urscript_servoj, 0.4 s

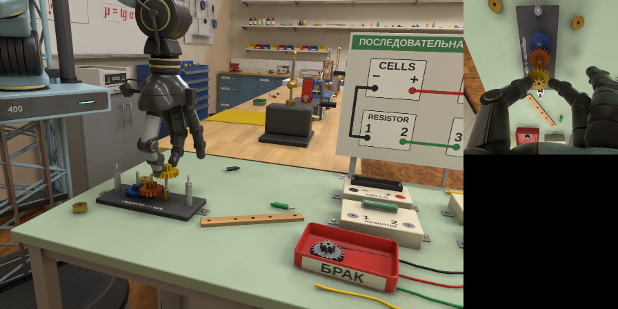R joints 24 37 38 107 -31 47 -78, 694 46 923, -1 0 -100, -30 95 0, 29, tips 0 -27 176, 30 94 176, 0 25 178, -30 95 176. Torso joints 475. Camera 1235 -385 1148, -62 73 -29, 76 65 3
servoj([0.4218, 0.6530, 0.6556, 1.8613, -0.5345, 0.8191, -1.3610])
rq_move(207)
set_thumb([0.000, -0.027, 0.176])
set_index([0.030, 0.094, 0.176])
set_middle([0.000, 0.025, 0.178])
set_ring([-0.030, 0.095, 0.176])
set_torso([0.475])

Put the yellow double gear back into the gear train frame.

servoj([0.4193, 0.6629, 0.6543, 1.8646, -0.5465, 0.8100, -1.3500])
rq_move(232)
set_thumb([0.000, -0.022, 0.174])
set_index([0.030, 0.095, 0.176])
set_middle([0.000, 0.016, 0.176])
